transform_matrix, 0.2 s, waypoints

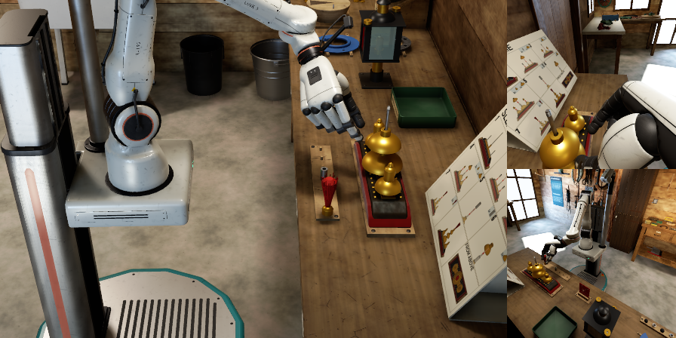R 599 -13 167, 58 -11 -81, -20 -98 -1, 23, tips 21 35 177, 21 98 178, 9 62 101, -14 58 87, -30 55 80. Base. Camera 325 -1452 1040, 1 82 -57, 100 -2 -1
matrix: 0.792 -0.201 0.576 0.599 -0.166 -0.979 -0.114 -0.013 0.587 -0.006 -0.809 0.167; gripper: 0.023; thumb: 0.021 0.035 0.177; index: 0.021 0.098 0.178; middle: 0.009 0.062 0.101; ring: -0.014 0.058 0.087; little: -0.030 0.055 0.080
base: 0.000 0.000 0.000

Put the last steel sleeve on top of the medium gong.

matrix: 0.805 -0.191 0.561 0.556 -0.162 -0.982 -0.103 -0.006 0.571 -0.008 -0.821 0.133; middle: 0.009 0.062 0.104; ring: -0.014 0.056 0.092; little: -0.030 0.055 0.083
